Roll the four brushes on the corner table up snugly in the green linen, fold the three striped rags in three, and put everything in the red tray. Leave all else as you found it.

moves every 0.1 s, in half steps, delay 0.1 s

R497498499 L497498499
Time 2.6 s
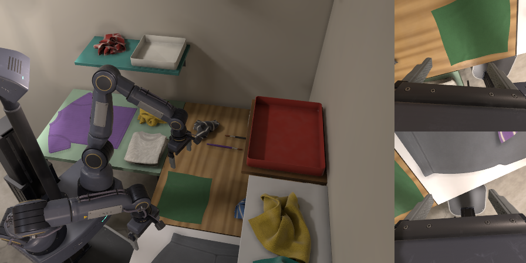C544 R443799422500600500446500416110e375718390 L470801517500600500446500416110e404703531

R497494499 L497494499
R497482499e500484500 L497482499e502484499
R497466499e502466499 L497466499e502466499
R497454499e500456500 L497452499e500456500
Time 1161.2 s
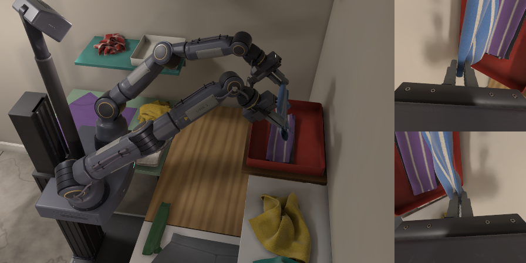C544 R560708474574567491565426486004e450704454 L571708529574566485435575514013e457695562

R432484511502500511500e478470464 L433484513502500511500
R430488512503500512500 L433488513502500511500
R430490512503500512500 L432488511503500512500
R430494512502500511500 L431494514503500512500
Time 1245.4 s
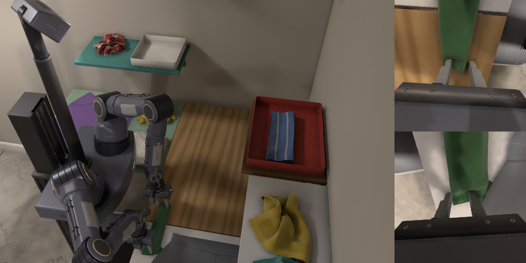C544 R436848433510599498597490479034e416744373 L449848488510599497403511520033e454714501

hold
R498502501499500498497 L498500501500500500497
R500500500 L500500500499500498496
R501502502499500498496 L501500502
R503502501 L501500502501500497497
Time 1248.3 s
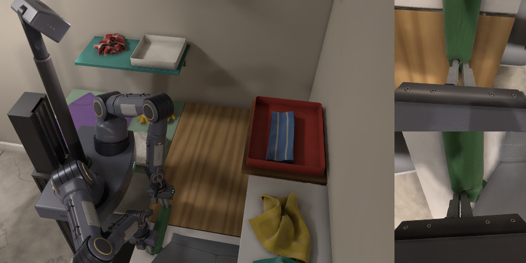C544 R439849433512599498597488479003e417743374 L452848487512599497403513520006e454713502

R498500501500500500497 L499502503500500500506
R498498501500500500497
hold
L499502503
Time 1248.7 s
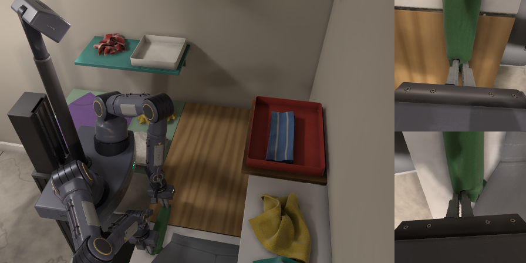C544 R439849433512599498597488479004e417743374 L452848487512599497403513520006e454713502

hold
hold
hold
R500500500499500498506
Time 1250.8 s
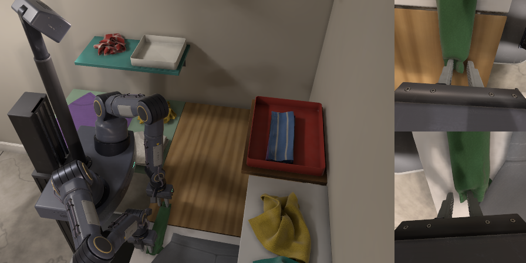C544 R437847433508600499598492479026e417742374 L449847488507600498402507521026e450711498

R499474503501500506504 L498476501501500506504e507480524
R499474503501500506500 L498478504501500506500
R499478503501500506500 L497480502501500506500
R507484500501500509500 L505486501502500508500
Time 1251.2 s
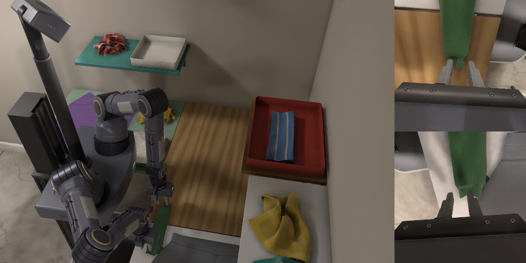C544 R437842433503600500598497479026e418735376 L449842488503600499402503520030e450707501

R518490499502500511500 L515490498502500511500
R527494498502500511500 L521492496503500512500
R527494498502500511500e512496509 L519494496502500511500
R518496499 L512496497500500507500
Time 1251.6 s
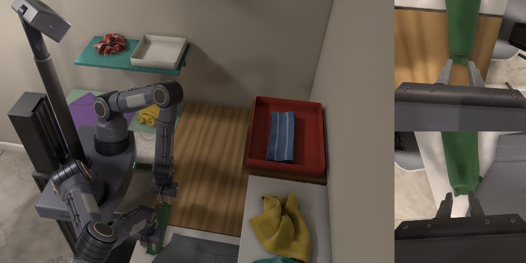C544 R441841433495600501598505479030e420730378 L453840487496600501402495520030e462710517

hold
hold
hold
R501504502501500502503 L501506502
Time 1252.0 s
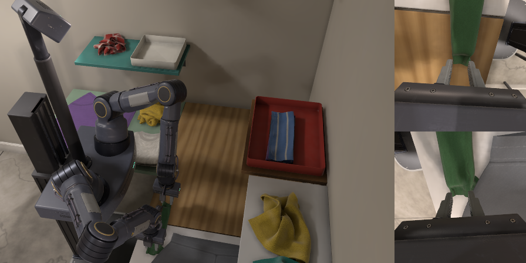C544 R443840433493600502598507479030e421730379 L454840487493600501402493520030e465712522

R505510501499500503505 L504512502501500502500
R507514500499500503500 L505514504
R505514501 L504512502501500502500
R501512502 L501512502
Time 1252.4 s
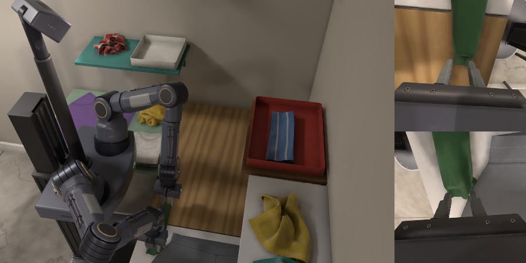C544 R444843432492600502597509479035e423732379 L455843487492600502402492520030e466714522

R498512501 L499514503
R498514501 L499516503
R497514502 L498514501
R497510502500500500497 L498510501
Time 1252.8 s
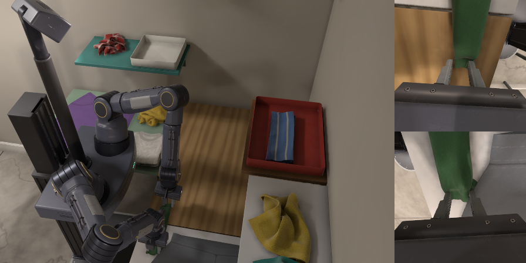C544 R444846432492600502597509479035e424735379 L455846487492600502402492520030e467717521

R497508502 L498508501
R495506503500500500506 L499508503
R495506503 L499506503
R495506503500500500497 L498506501
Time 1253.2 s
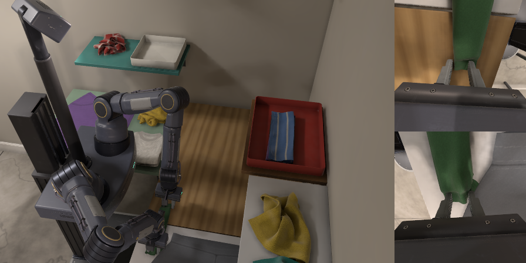C544 R443848432492600502597509479031e424737379 L455848487492600502402492520030e467719519

R495506503 L498508501
R495506503
R495506503501500502497 L501502502500500500497
L499502503
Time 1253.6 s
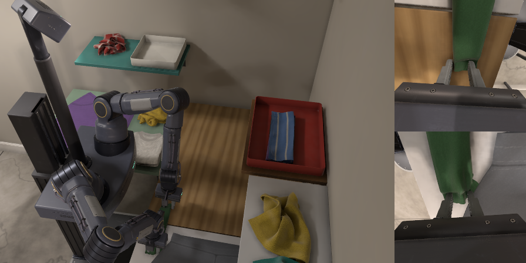C544 R443848433492600502598508479026e424737379 L455849487492600502402492520030e467719519

R492506502 L497502502498500501495
hold
R490506503500500504497
L497502502500500500497
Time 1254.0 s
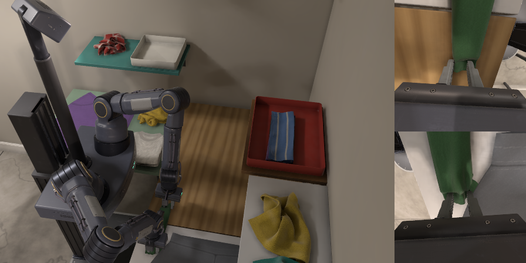C544 R443848433492600502597508479023e424737379 L455849487491600501403491520025e468720520

R492506502499500503497 L495502503
R492506502 L495502503501500502497
R490506503502500503497
L497502502500500500497
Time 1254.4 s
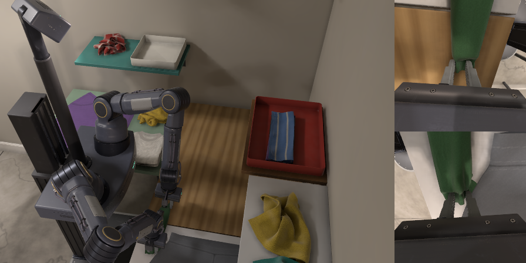C544 R442848433492600502597508479018e425737379 L454849487490599502403490520020e468720520

R492506502
L497502502
hold
hold
R492504502499500503497 L495502503500500500497
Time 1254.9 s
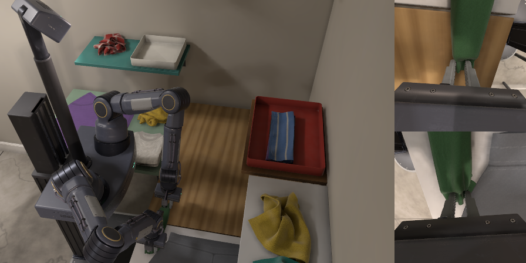C544 R442848433491600502597509479018e424737379 L454849487490600502403490520017e468720520

R491504501499500503496 L495502503500500500506
R492504502 L495502503
R492504502501500502496 L495502503500500500497
R492504502 L493502504
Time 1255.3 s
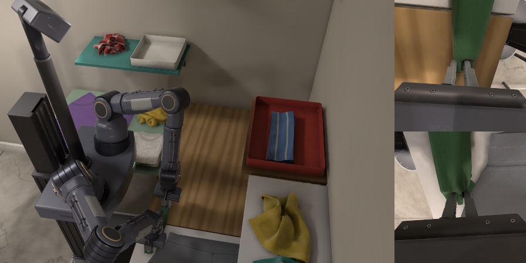C544 R441848433491600502597509479015e424737379 L454849487490600501403490520013e468720520

R492504502499500503497 L493502504500500500497
R492504502
R494504501501500502497 L495500503500500500497
R491502501500500500500 L493500504
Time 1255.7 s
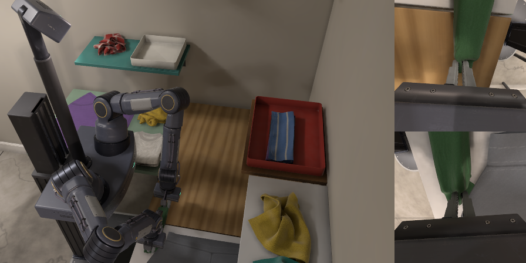C544 R441848433490599502597510480008e424737379 L453849487490599501403490520007e468719519

L493500504502500499504
R494504501498500501503
hold
hold
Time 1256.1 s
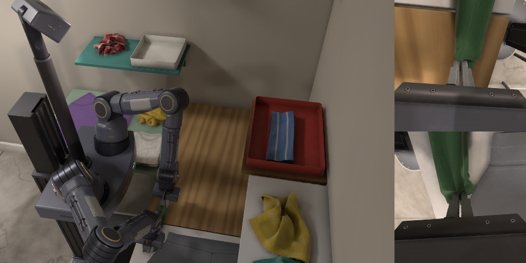C544 R440848433490599502597510480004e424737379 L452848488490600502403490520003e467719518

R498502501500500500497 L499500503500500500497
hold
hold
R498498501500500500509 L498500501500500500509
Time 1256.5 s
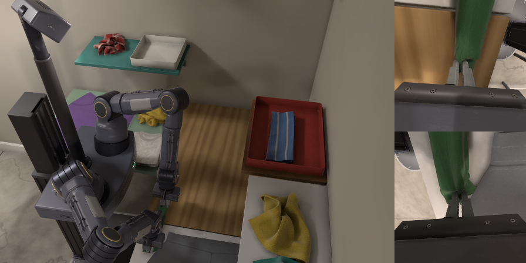C544 R440848433490599502597510479005e424737379 L452848488490599502403490520005e467719518

hold
hold
L499500503500500500497
hold
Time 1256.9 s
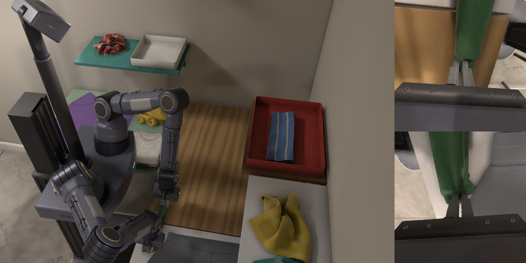C544 R440848433490599503597510479005e424737379 L452848488490599502403490520005e467719519

hold
R499500503500500500497 L498500501500500500506
hold
L498500501499500498506
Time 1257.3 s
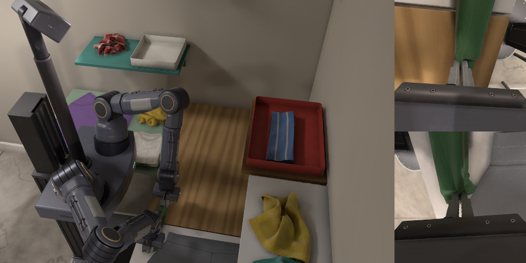C544 R440848433490599503597511479005e424737379 L452848488490599502403490520003e467719519

hold
L499500503500500500500
L499500503
R498500501499500498506
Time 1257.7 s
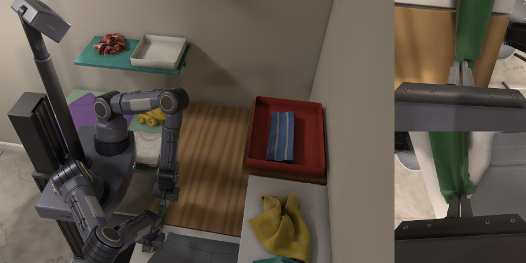C544 R440848433490599503597511479003e424737379 L452848488490600502403490520003e467719518

hold
hold
hold
hold
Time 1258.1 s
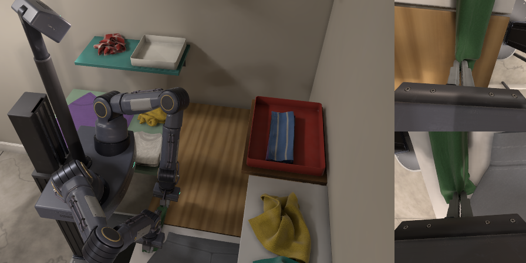C544 R440848433490600503597510479003e424737378 L452848488490599502403490520003e467719519

hold
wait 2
R498494501 L497494502
R497488502 L497486502
R495484503 L495484503
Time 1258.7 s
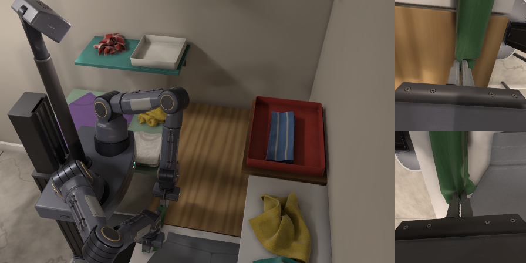C544 R440848433490600503597510479003e424737378 L452848488490599502403490520003e467719519

R497484502498500501500 L495484503
R497484502 L495484503
R495484503 L497484502
R495484503 L497484502
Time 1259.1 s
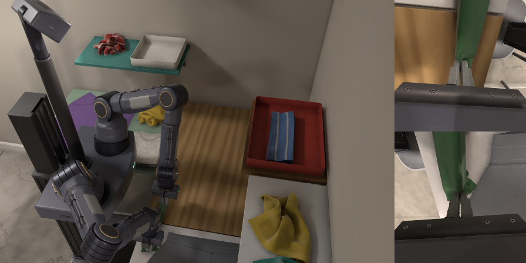C544 R439844433490599502597510479003e423734379 L451844488490599502403490520003e466716520

R497484502 L497484502
R497482502 L497484502500502500500
R497484502 L495486503
R498490504 L497490502
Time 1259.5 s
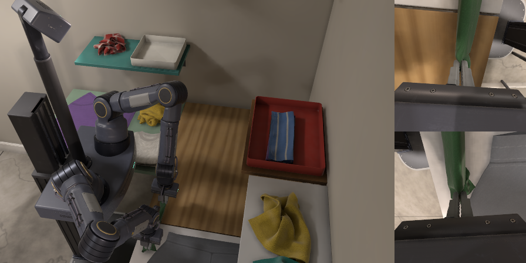C544 R438841434490599502597510479003e422730379 L451841488490599502403490521003e466713522

hold
hold
R498498501 L498500501
hold
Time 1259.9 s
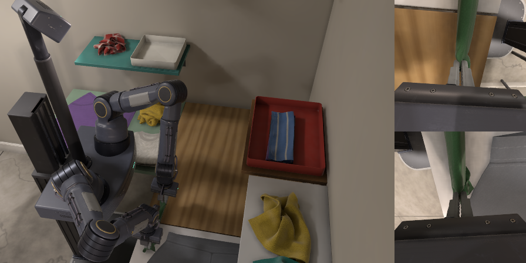C544 R438840434490599502597510479003e422729379 L451840488490599502403490521003e465713522

R498492501 L498492501
R499486503 L498486501
R499484503 L499484503
R498484501 L499484503
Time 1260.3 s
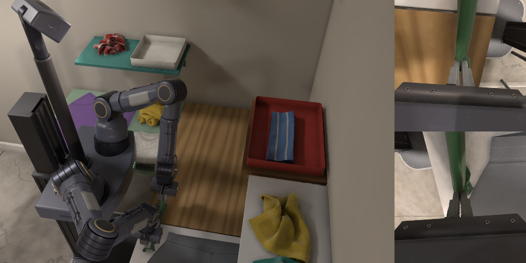C544 R438839434490599502597510479003e422728379 L451839488490599502403490521003e465712523

R498484501 L498484504
R498484501 L497484502
R499482503e492492498 L498484501
R498484504 L498484501
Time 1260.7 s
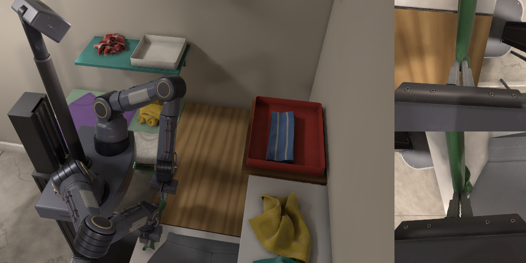C544 R438835434490599502597510479003e420725380 L451835488490599502403490521003e464709525

R497490502
hold
hold
hold
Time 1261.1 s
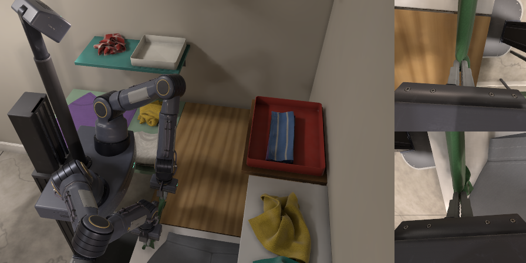C544 R438834434490599502597510479003e419724380 L451834488490599502403490521003e464708526

hold
L499498503
hold
R500496504 L500498504
R506492513 L504492514499500498500
R511486526501500497500 L507486524
R515482536 L511482533496500498500
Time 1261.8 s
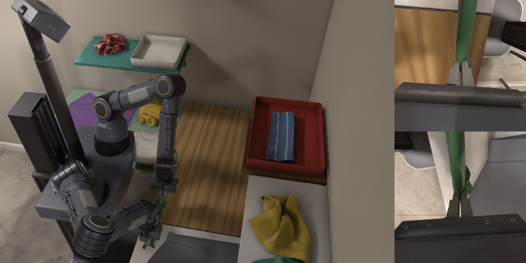C544 R439833435490599502597510479003e420724380 L451833489490600502403490521003e464707527

R514482538500500496500 L510482536496500498500
R517482539501500495500 L511480538498500497500
R517482539 L513480537498500497500
R515482536501500497500 L514484534498500497500
